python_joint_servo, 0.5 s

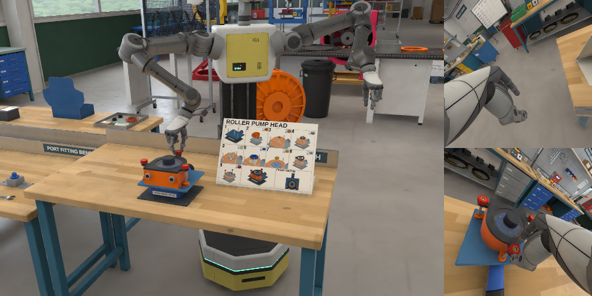R joints 71 75 -101 120 -137 79 -47, 469 -396 1012, 0 0 -100, 55 -83 0, 11, tips 15 31 134, 17 69 135, 7 48 68, -11 47 60. L joints 4 112 -36 131 40 -29 73, 485 476 1160, 0 0 -100, -100 0 0, 24, tips 14 -23 134, 16 -79 135, 7 -47 80, -11 -44 72. Torso joints 918. Base. Camera 2111 -485 1638, -92 16 -35, 18 98 -2
right.servo_j([1.240, 1.309, -1.766, 2.102, -2.396, 1.385, -0.825])
right.gripper.move(0.011)
right.move_thumb(0.015, 0.031, 0.134)
right.move_index(0.017, 0.069, 0.135)
right.move_middle(0.007, 0.048, 0.068)
right.move_ring(-0.011, 0.047, 0.060)
left.servo_j([0.063, 1.946, -0.625, 2.289, 0.691, -0.500, 1.275])
left.gripper.move(0.024)
left.move_thumb(0.014, -0.023, 0.134)
left.move_index(0.016, -0.079, 0.135)
left.move_middle(0.007, -0.047, 0.080)
left.move_ring(-0.011, -0.044, 0.072)
torso.move(0.918)
base.move(0.000, 0.000, 0.000)

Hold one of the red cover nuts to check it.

right.servo_j([1.228, 1.245, -1.717, 2.018, -2.245, 1.515, -0.649])
right.gripper.move(0.000)
right.move_thumb(0.018, 0.064, 0.122)
right.move_index(0.022, 0.038, 0.121)
right.move_middle(0.007, 0.047, 0.068)
right.move_ring(-0.011, 0.046, 0.061)
left.servo_j([0.063, 1.953, -0.627, 2.291, 0.688, -0.493, 1.282])
left.move_thumb(0.014, -0.023, 0.135)
left.move_index(0.017, -0.079, 0.135)
left.move_middle(0.007, -0.047, 0.081)
torso.move(0.917)
